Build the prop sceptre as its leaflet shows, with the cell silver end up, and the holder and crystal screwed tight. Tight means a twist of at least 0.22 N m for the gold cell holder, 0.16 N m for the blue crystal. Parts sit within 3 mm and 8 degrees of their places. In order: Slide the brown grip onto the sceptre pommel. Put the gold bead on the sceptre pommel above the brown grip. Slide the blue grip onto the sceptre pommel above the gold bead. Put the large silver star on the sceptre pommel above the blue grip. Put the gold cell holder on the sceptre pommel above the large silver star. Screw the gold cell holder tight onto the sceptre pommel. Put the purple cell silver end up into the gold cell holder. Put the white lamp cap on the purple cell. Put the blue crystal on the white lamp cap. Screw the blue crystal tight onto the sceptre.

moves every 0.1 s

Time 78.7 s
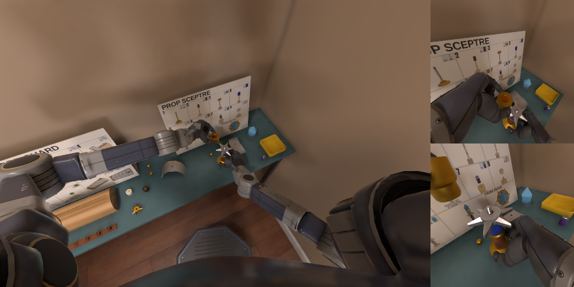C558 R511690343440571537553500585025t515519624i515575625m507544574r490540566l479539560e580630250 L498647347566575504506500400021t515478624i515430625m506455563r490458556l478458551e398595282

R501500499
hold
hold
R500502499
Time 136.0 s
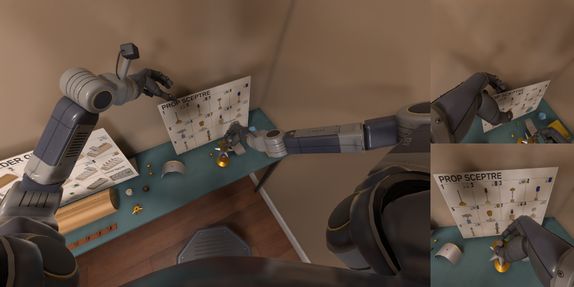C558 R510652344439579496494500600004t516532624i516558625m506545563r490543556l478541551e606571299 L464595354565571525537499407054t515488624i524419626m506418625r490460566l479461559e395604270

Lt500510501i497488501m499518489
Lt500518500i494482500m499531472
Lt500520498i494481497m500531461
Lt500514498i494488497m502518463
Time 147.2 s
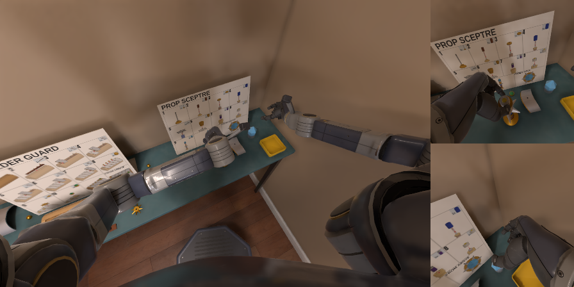C558 R558648381441571538554500584036t515511624i515582625m506543574r490540566l479539560e615578283 L508651343535591523555500416012t515473624i515437625m507455563r489458556l478458551e433620280

hold
hold
R499510495500503500500 Lt501494499i501505499
R498521492500506500500 Lt499500500i500501500
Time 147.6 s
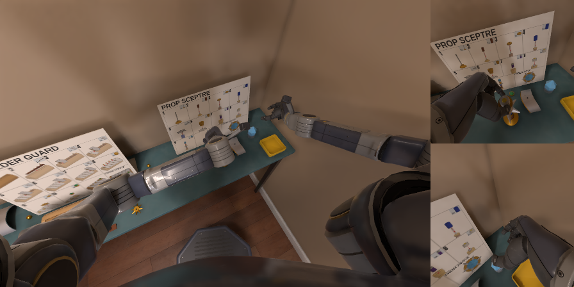C558 R558650380441571539555500583036t515511624i515582625m506543574r490540566l479539560e615580282 L508651343535591523555500416012t515473624i515437625m507455563r489458556l478458551e433620280

R497530488499509500500 L498499498500499500500t500502500i500499500
R498536486499510499500e487543486 L497498497t500503500i500497500
R498537487500510499500e484542485 L492494494t500503500i500496500
R497533488500510500500e483538486 L486489491t500507500i500490500m500500502r500501502l500500501
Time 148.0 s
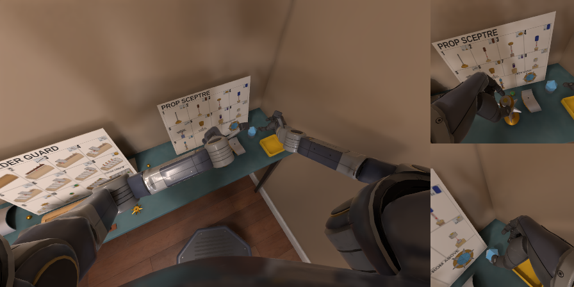C558 R558663376447572545565500576036t515511624i515582625m506543574r490540566l479539560e610598275 L507650343535591524556500417016t515476624i515435625m507455563r489458556l478458551e432620279

R497526489500508500500e483533485 L479484487t500508500i500489500m500501507r501503503l500501504
R498519492500505500500e484528485 L472482485500500499500i500491500m500502507r500501506l500501503
R499509495500503500500e490516491 L464489489503497496500m500501507r500501504l501502505
Re496505498 L457498495506494492500m500500505r500500503l501500503
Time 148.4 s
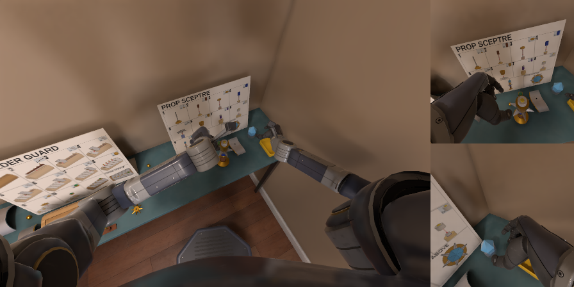C558 R557674373452571551573501568036t515511624i515582625m506543574r490540566l479539560e604609269 L495644337537589526557500418029t515484624i515423625m507457570r490460561l478460555e424624270

R499499499 L456504499507492490500r500500502l500500502e477515446
L457506501508491490500r500500502l500500502e473504456
L457507502508491490500m499500501r500500502e469496464
L457508502508491491500r500500502e475495461
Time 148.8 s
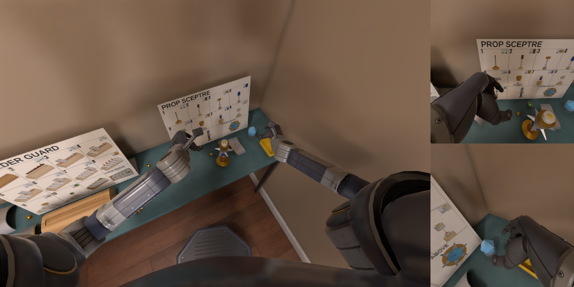C558 R558674373452571551573501568036t515511624i515582625m506543574r490540566l479539560e604609269 L477645339546579541567500426030t515485624i515422625m506456573r490460564l478460558e412626250

L464507501507492493500m500500501r500500502e484497466
L474505500505494494500l501501501e489496477
L485503500503497497500
L494501500501499499500
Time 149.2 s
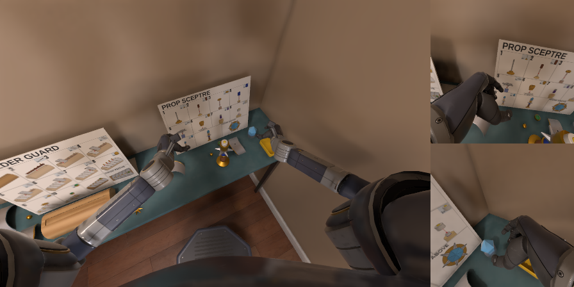C558 R558674373452571551573501568036t515511624i515582625m506543574r490540566l479539560e604609270 L466648340548571551573500432030t515485624i515422625m506456574r490460566l479461560e407625239

hold
hold
R493508507500502499500
R486517514500503499500
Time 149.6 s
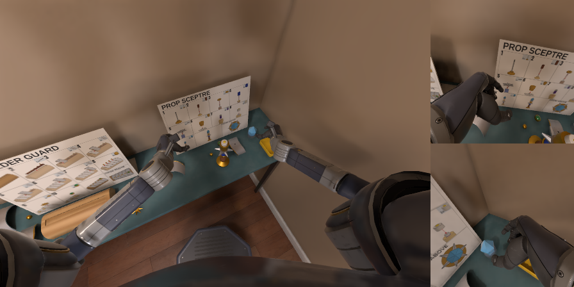C558 R556675375453572551574500567036t515511624i515582625m506543574r490540566l479539560e602611271 L465648340548571551573500432030t515485624i515422625m506456574r490460566l479461560e406624239

R483520515500503499500
R486518513500503499500
R489515510
R492511508 L500499498
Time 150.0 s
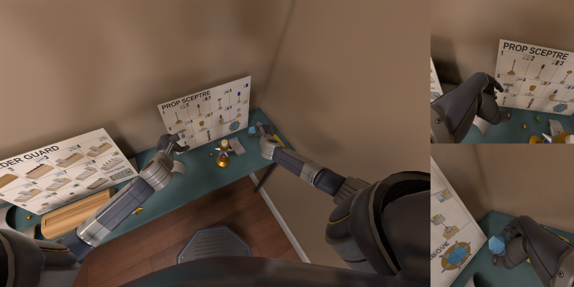C558 R551684381455572553576500565036t515511624i515582625m506543574r490540566l479539560e593616277 L466648340548571551573500432030t515485624i515422625m506456574r490460566l479461560e407624239

R495505504
hold
R500499499
hold
Rt500504500i500496500
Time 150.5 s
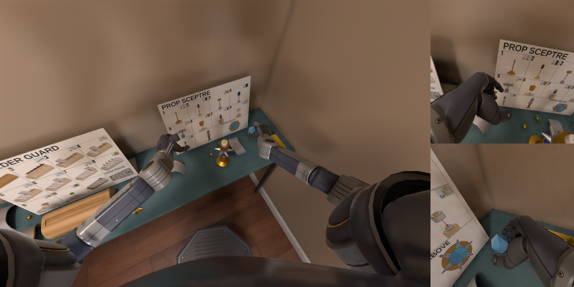C558 R549685382455572553576500565036t515511624i515582625m506543574r490540566l479539560e590617278 L466648340548571551573500432030t515485624i515422625m506456574r490460566l479461560e407624239

Rt500505500i500495500
Rt500505500i500495500
Rt500504500i500495500
Rt500503500i500495500
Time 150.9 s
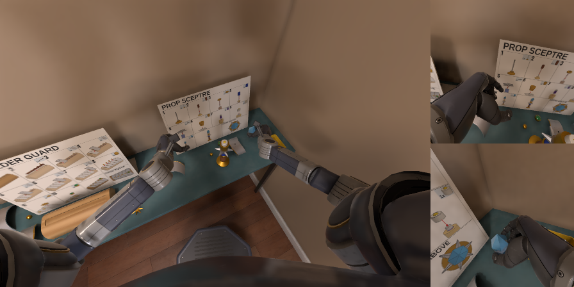C558 R549685382455572553576500565028t515517624i515576626m506543574r490540566l479539560e590617278 L466648340548571551573500432030t515485624i515422625m506456574r490460566l479461560e407624239

Rt500503500i500494500
Rt500503500i500494500
Rt499504500i500494500
Ri500494500
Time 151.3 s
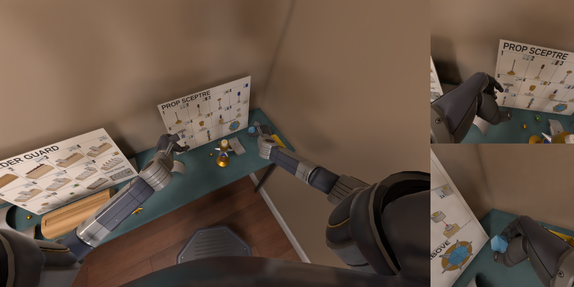C558 R549685382455572553576500565022t515520624i515570626m506543574r490540566l479539560e590617278 L466648340548571551573500432030t515485624i515422625m506456574r490460566l479461560e407624239

Rt500501500i500497499
Rt501506499i501492498m500500499r500500498l500500499
Rt501512498i502487497m500500497r500500497l501500497
Rt501515497i502486496
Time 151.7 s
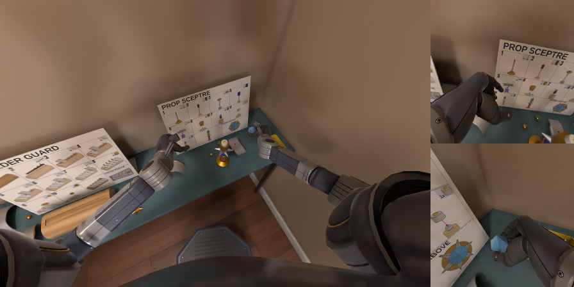C558 R549685382455572553576500565021t515520624i515568625m506543573r490540565l479539559e590617278 L466648340548571551573500432030t515485624i515422625m506456574r490460566l479461560e407624239

Rt501516497i502486496m500500497r500500497l501501497
Rm500500497r500500497l501500497
Rm500500497
Rm500500497r500500497l500500498
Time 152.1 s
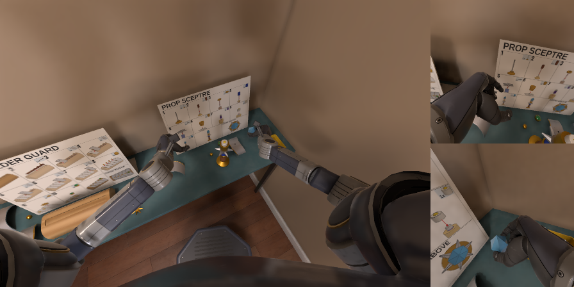C558 R549685382455572553576500565020t515521624i515568625m507544568r490540561l479539555e590617278 L466648340548571551573500432030t515485624i515422625m506456574r490460566l479461560e407624239

R500497499e502497503 L501501499
R499486498500499500500m500500497r500501497l500501498e509492503 L509509499500504500500
R497473495500497500500e517487500 L518520499500509500500
R491466488500491500500m500500497r500501498l500501498e524481497 L526529499500513500500
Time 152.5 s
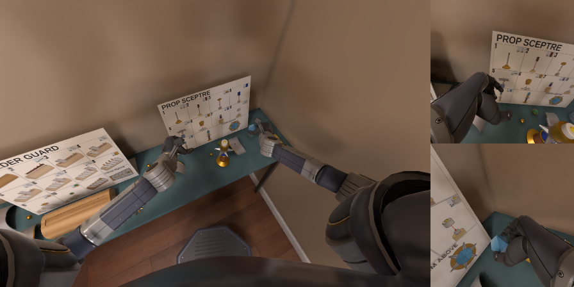C558 R548677381453572551574500568020t515521624i515568625m507544565r490541558l479540552e594614278 L471654340553571547567499425030t515485624i515422625m506456574r490460566l479461560e407624240

R486465481500485500500e528475496 L531534499501515500500
R483466478500482500500e528471498 L533536499501516500500
R481467477500481501500t502515497m500501499r500501499l500501499e527467501 L533536499500516500500
R481468476500481501500e525462505 L532535499500516500500
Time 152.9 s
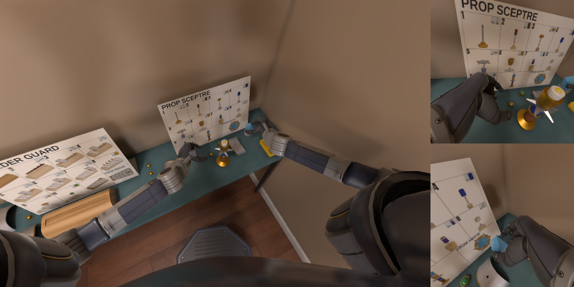C558 R540663371442572537554500584020t515521624i515568625m507544563r490541557l478541551e606602277 L486670340562571533547500412030t515485624i515422625m506456574r490460566l479461560e409625245

R481468476500481500500e522460507 L530533499500515500500
R480467476500480500500r499501499 L524526500500512500500
R480467476500480500500 L517518499500508500500
R480467477500481500500 L508509499501504499500
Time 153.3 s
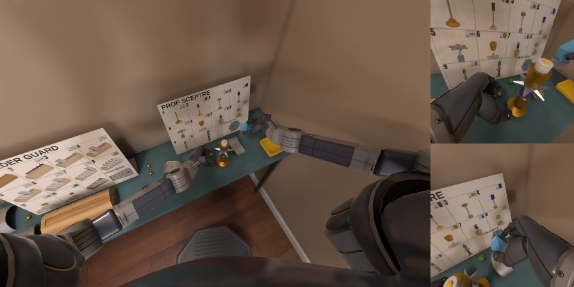C558 R533651361435572522531499595020t516521624i515568625m507545563r490542556l478542551e614585280 L495679339566571523533500406030t515485624i515422625m506456574r490460566l479461560e413627251

R480467477500481500500 L502502499
R480468477500481501500 L499499499500500500500
R481470478499482501500
R484475483500486500500
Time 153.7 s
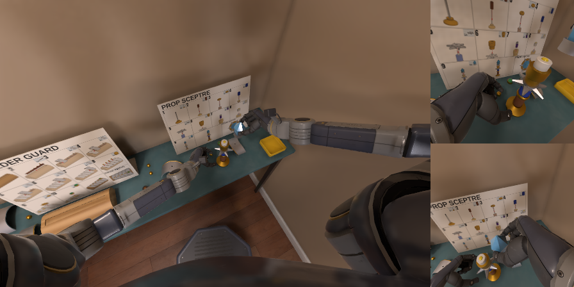C558 R524636350431572501501500600020t516521624i515568625m507545563r490542556l478542551e616565285 L496680339567571522532500405030t515485624i515422625m506456574r490460566l479461560e414627251

R489482488500490500500
R494490493500494500500
hold
hold
hold
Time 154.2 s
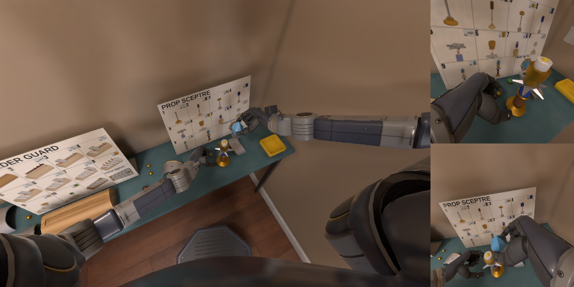C558 R522632348431572496494500600020t516521624i515568625m507545563r490542556l478542551e615558287 L496680339567571522532500405030t515485624i515422625m506456574r490460566l479461560e414627251

L510505503t500498500i500502500
L520512506t500493499i500507499m500500498r500500499l500500499
L524515506t500498500i500502500m499500500r500499500l500499500
L522515506t500494499i500505499m500500499r500500499l500500499e525506509
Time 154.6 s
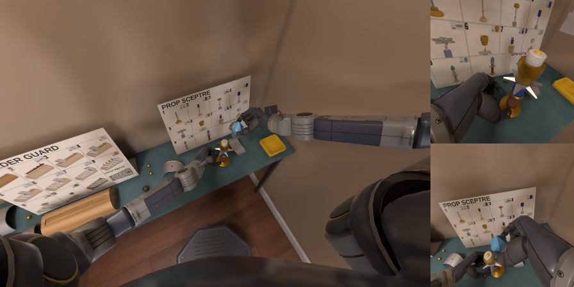C558 R522633348431572496494500600020t516521624i515568625m507545563r490542556l478542551e615558287 L503684342567571522532500405024t515480624i515427625m506456573r490460566l479461559e422630253

L516515504t500501500i500498500m500500501r500500501l500500501
R499499498 L508513501
L502508499t500502501
L500502499
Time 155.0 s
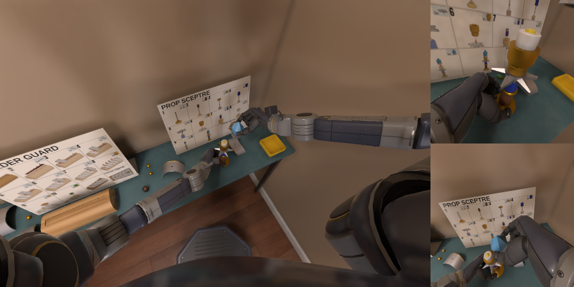C558 R521633348431572496494500600020t516521624i515568625m507545563r490542556l478542551e615558286 L508690343567571522532500405025t515481624i515425625m506457574r490460566l478461560e428631254

hold
hold
hold
L499502499
L499505499
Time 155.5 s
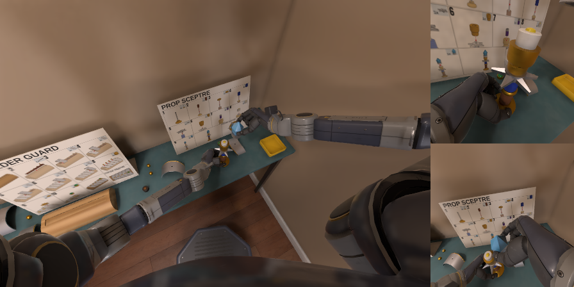C558 R522633348431572496494500600020t516521624i515568625m507545563r490542556l478542551e615558287 L508690343567571522532500405025t515481625i515425625m506457574r490460566l478461560e428631254

L499506499
L499506499
L499508499
L499509499i499501500
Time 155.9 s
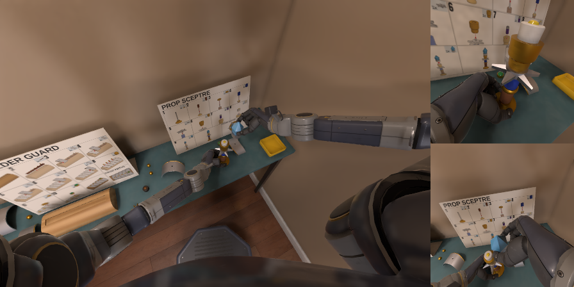C558 R522633348431572496494500600020t516521624i515568625m507545563r490542556l478542551e615558287 L508692344567570523532500405028t518483625i516423625m506457574r490460566l478461560e430632254

L499508499t496494499i499503500r500500499l500500499
Lt497489498i500507499m500500498r500500498l500500498
Rt502516497i501487497r500501500 Lm500500497r500500497l501500497
Lm500500497r500500497
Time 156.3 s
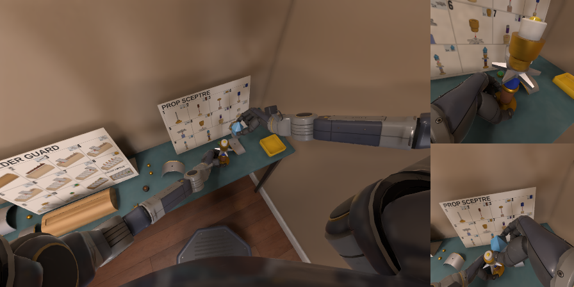C558 R522633348431572496494500600020t516521624i515568625m507545563r490543556l478542551e615558288 L508693344568570523531500405029t519483624i516423625m506456572r490460564l479461558e431632254

R498500499 Lt496488498i499509499m500500497r500500497l501499497
R488502496 L499508498t496487498i499510499m500500497r500500497
R477505493 L499510498t497485498i500511499m500500497r500500497l500500498
R473507492e490517514 L499511498499500501500i500512499m500500497r500500497l500500498
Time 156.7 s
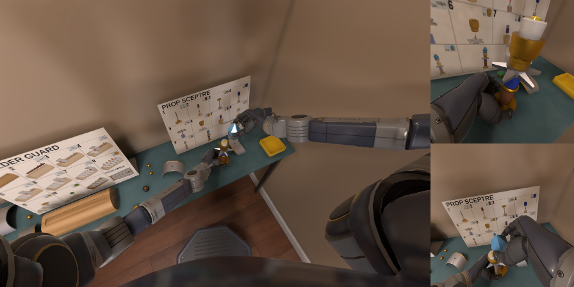C558 R517634347431572496494500600020t516522624i514568625m507545563r490543556l478542551e614561290 L508693344568570523531501405029t519483624i516423625m506456569r490460561l479460555e431632254

R476508493e490517513 L499512498
R486509496 L499512498m500500497r500499497l500499498
R495510499 L499513498
R500510501 Lm500500497l500499498
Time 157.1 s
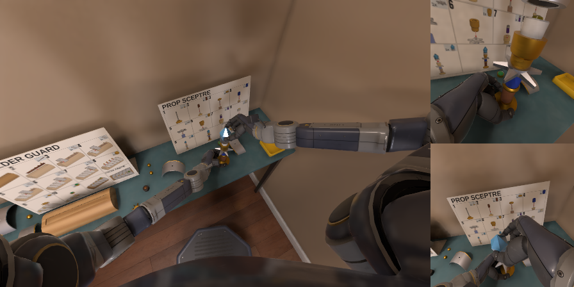C558 R510638345431572496494500600020t516522624i514568625m507545563r490543556l478542551e612568293 L508693345568569523531501405029t521484625i517424625m506456565r490459558l478459553e432632254

R501509501
R501505501 Lm500499498r500499499l500499499
hold
hold
Lr499498499
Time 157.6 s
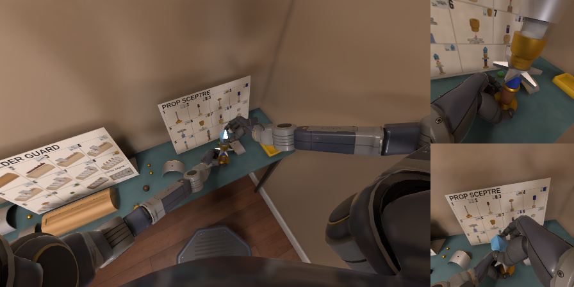C558 R510640345431572496494500600020t516522624i514568625m507545563r490543556l478542551e612571293 L508693345568569523531501405029t521484625i517424625m506455563r490458556l478458551e431632254

Rt500514497i502485497
R500501502
R501501503
hold
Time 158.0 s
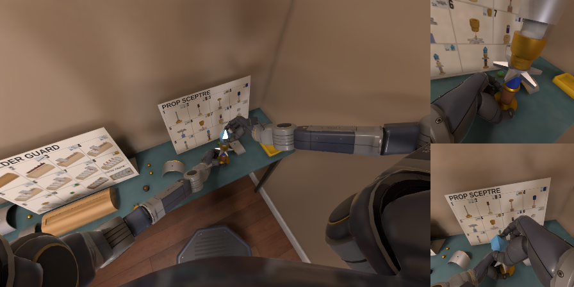C558 R510640345431572496494500600020t516522624i514568626m507545563r490543556l478542551e611571293 L508693345568569523531501405029t521484625i517424625m506455563r490457556l478458551e431632254

hold
hold
R500505502
R500509502
R500507501
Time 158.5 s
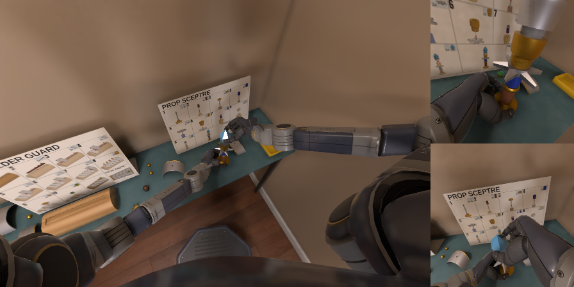C558 R510642346431572496494500600020t516522624i514568626m507545563r490543556l478542551e611573293 L508693345568569523531501405029t521484625i517424625m506455563r490457556l478458551e431632254

hold
hold
hold
Rt500508499i501493499
R500500502500498499500t501500500i500500501
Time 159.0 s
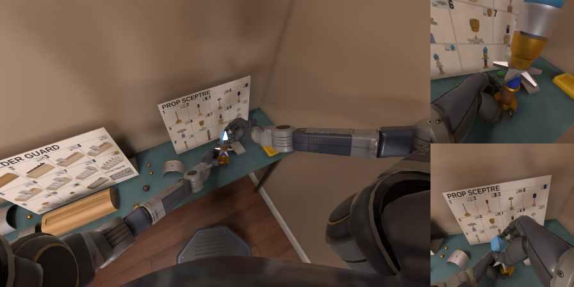C558 R510643345431572496494500600020t515521624i514568626m507545563r490543556l478542551e611573293 L508693345568569523531501405029t521484625i517424625m506455563r490457556l478458551e432632254

R499500503500491495500t500499500i500501500 L500513497
R498500503501482491500t500498500i500503500
R497498504504471486500t499497500i500504499
R495497504507462482500t499493500i500510499m500499503r500499502l500499501
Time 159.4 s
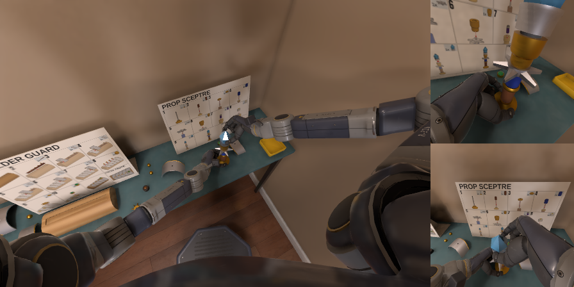C558 R510643346444581482468499595025t515518625i514571626m507545563r490543556l478542551e603557304 L508693345568569523531502405029t521484625i517424625m506455563r490457556l478458551e432633254

R494495503510459482500t500492500i501510499m500499506r500500504l501498505
R495496501512459483500t500493500i501507500m500500506r500499505l500499504e460466520
R496497498515459485500t500498500i500502500m500500506r500499503l501498504
R497497497517458488500t500503500m500500505r500497504l501499504
